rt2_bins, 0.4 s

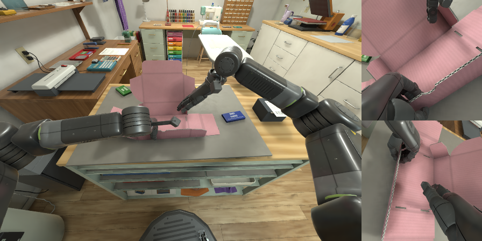R 504 -166 111, -14 -25 -96, 49 82 -28, 29, tips 56 104 74, 27 143 96, 5 153 102, -18 145 98, -39 121 88. L 463 41 27, -9 1 -100, -99 4 9, 0, tips 18 -46 120, 22 -58 124, 5 -59 124, -13 -60 121, -27 -58 109. Base. Head -9 39. Camera 156 -14 468, 66 -12 -74, -16 -99 2

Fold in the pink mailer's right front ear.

0 75 92 120 141 121 143 177 128 128 128 128 128 128 128 128 128 128 129 128 128 128 128 128 128 128 128 128 128 255 128 128 128 128 128 128 128 129 127 128 128 129 129 128 128 128 128 128 128 128
